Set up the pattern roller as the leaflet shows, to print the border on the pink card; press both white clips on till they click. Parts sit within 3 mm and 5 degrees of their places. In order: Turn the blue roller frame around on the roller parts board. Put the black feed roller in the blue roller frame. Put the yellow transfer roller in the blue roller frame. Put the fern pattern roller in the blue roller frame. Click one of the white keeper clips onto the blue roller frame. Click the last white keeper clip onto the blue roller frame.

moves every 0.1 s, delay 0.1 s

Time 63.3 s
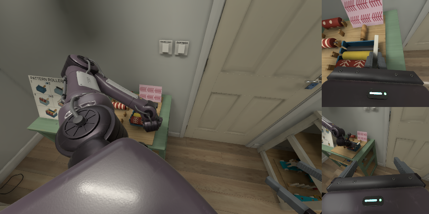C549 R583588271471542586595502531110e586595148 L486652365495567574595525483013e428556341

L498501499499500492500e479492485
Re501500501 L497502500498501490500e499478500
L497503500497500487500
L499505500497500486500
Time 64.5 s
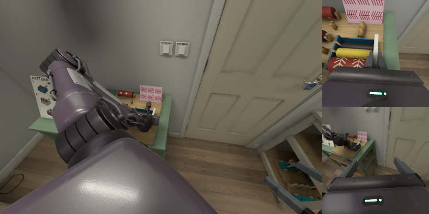C549 R584589271471542586595502531110e586595150 L486654367508569572598505484013e422550337

L501517499494502495500
L501519499492503492500
L501518500494503494500
L501514500496502497500
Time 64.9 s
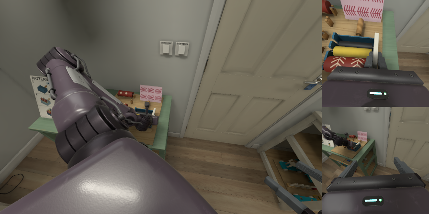C549 R584589271471542586595502531110e586595150 L486656367514571569598498482014e421548336

hold
hold
L501507500498501501500
L501504500499500502500
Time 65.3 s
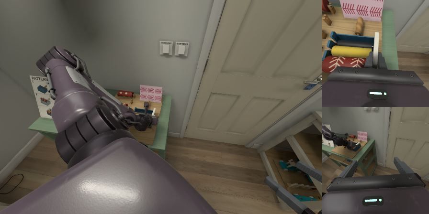C549 R584589271471542586595502531110e586595150 L486656367515571568598497482013e421548336

L501501499500500502500
L501499499501500501510
L501499499501500501507
hold
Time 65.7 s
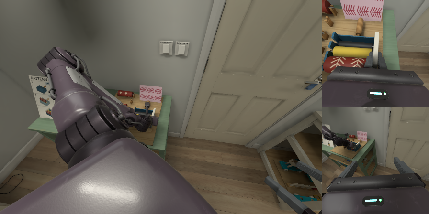C549 R584588271471542586595502531110e586595148 L485656366512571569598501482013e421548335

hold
hold
L499499499
L499498499
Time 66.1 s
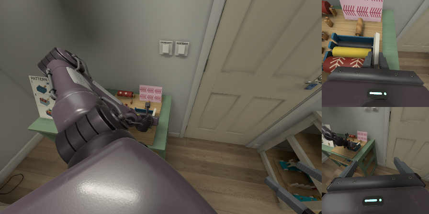C549 R584589271471542586595502531110e586595148 L486656366512571569598501482020e421549335

L499493499
L499487499
L499484499
L501485499499500500480
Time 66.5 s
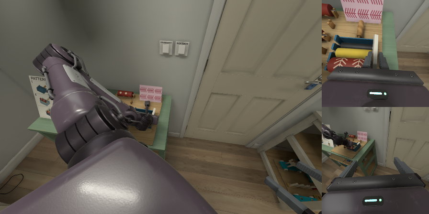C549 R584589271471542586595502531110e586595148 L485652366512571569598501482020e421546334

L501492501495500501500
L501498503491500502500
L500500504489500503500
L499502504487500505500
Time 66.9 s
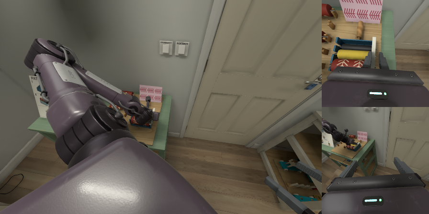C549 R584589271471542586595502531110e586595148 L486649367511577563598501481013e419541332

L499503505484500506500
L499502504488499504500
L498501501495499502500
hold
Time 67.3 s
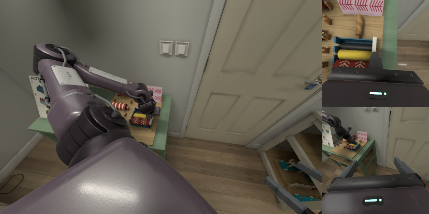C549 R583589271471542586595502531110e586595148 L486650369506588548598503482000e419544333

hold
hold
hold
L500502499
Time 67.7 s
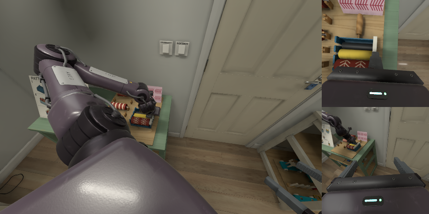C549 R583589271471542586595502531110e586595148 L486650369506588547598504482000e419545333

L499505499499500499500
L499507499
L499508499499500500500
L500508499
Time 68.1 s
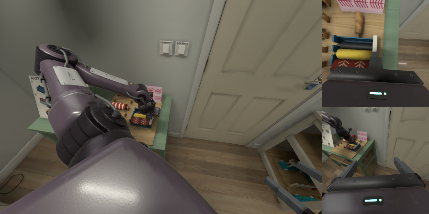C549 R583589271471542586595502531110e586595148 L486653369506588546598503482000e420545334

L500511499
L500511499498500500500
hold
hold
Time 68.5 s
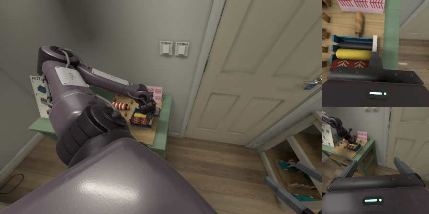C549 R584589271471542586595502531110e586595150 L486653370506588547598503482000e420546335

hold
L500507499499501501500
L500503499500501501500
L500499499
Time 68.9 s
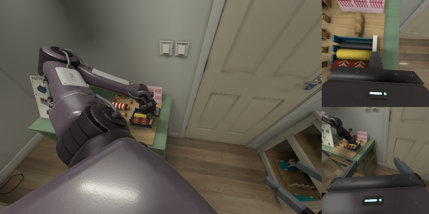C549 R584589271471542586595502531110e586595149 L486653370505588547598505481000e420547335

L500494499500500498500
L500485499
L499476498
L499470498
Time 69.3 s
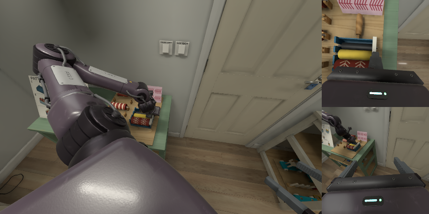C549 R583588271471542586595502531110e586595148 L486649369506588547598503481000e419544333

L499468499
L499471499
L499477499e494497493
L499487500e496501496
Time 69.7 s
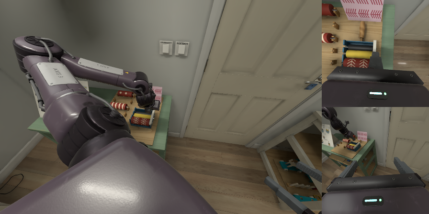C549 R583589271471542586595502531110e586595148 L486636369506588547598503481000e416538329

hold
hold
hold
L500499499
hold
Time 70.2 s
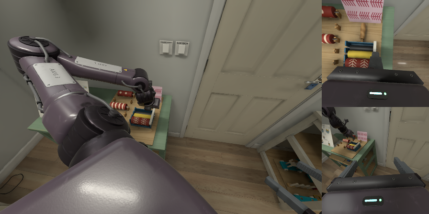C549 R584588271471542586595502531110e586595148 L486634369506588547598503481000e415538328

B498503499
B492511495
B484522489
B476532483
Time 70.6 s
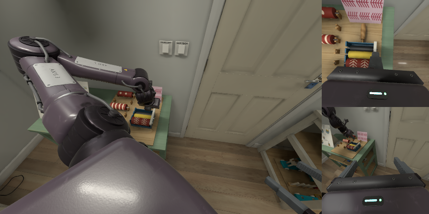C549 R583589271470542586595502531110e586595149 L485633369506588547598503481000e414538328

B470541479
B466546477
B465548476
B466547476
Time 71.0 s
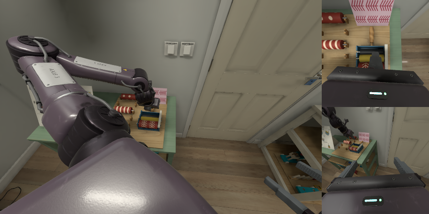C549 R583588271471542586595502531110e590595149 L486634369506588547598503481000e418538326

B469543478
B474535482
B481525487
B489515492
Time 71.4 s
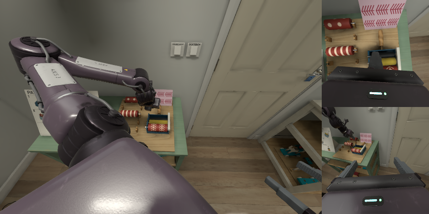C549 R584588271471542586595502531110e590595148 L487634369506588546598503481000e418538327

hold
hold
hold
hold
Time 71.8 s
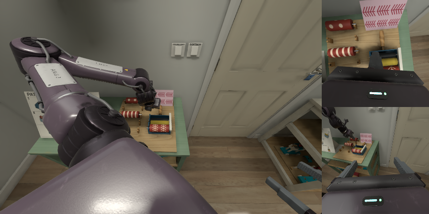C549 R584588270471542586595502531110e586595148 L487634369506588547598503481000e415539328

hold
hold
hold
hold
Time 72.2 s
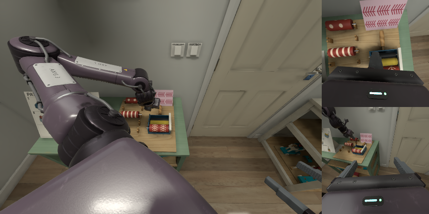C549 R583588271471542586595502531110e587595148 L486634369506588547598503481000e416538328

hold
R500498498 L500498499
R499492498e500493500 L499492499e500493501
R499484499e500484500 L499483499e501485501
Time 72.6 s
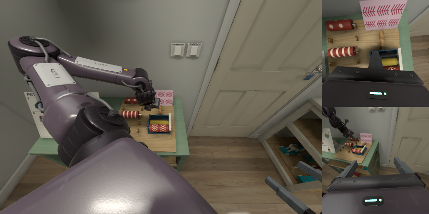C549 R583588270471542586595502531110e586595148 L486633369506588546598503481000e415538328

R499478499e501478501 L499477499e501480501
R499477498e502478501 L500477499e500480501
R500479498e501480501 L500479499e501481501
R500485499e499483500 L499485499e501485502
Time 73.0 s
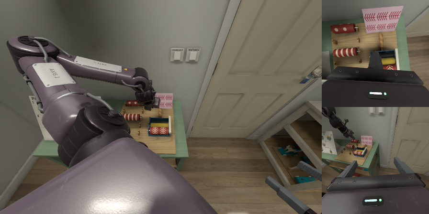C549 R583587271471542586595502531110e587596148 L486633369506588547598503481000e415539328

L499493499e500493501
Le501499501
hold
hold
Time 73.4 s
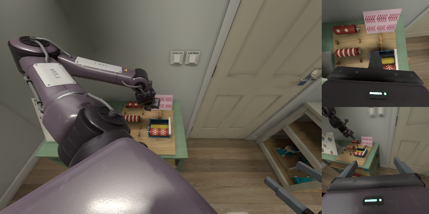C549 R583588271471542586595502531110e586595148 L486634369506588547598503481000e415538328

hold
L498503504499504496540
L496508511498508492540
L494511516497510489540
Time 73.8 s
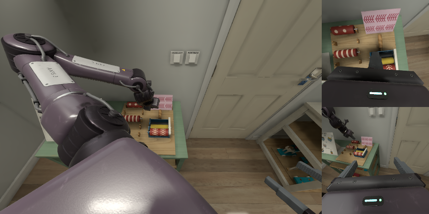C549 R583588271471542586595502531110e586595148 L486635370511589545597499477000e414536326

L493513519497512487540
L493513521497514487540
L493512520497514487540
L492512520497514486540
